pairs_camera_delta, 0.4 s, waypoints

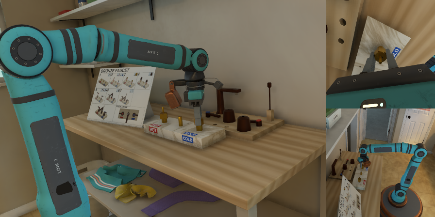R 132 46 1054, 11 97 24, -21 26 -94, 30. Base. Camera 382, -11 -97 -23

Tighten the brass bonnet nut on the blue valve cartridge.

position x=+1 y=+0 z=+0 rotation rx=+1.0 ry=+8.7 rz=+2.2 grip=-11 | base forward=+0 left=+0 turn_left=+0.0
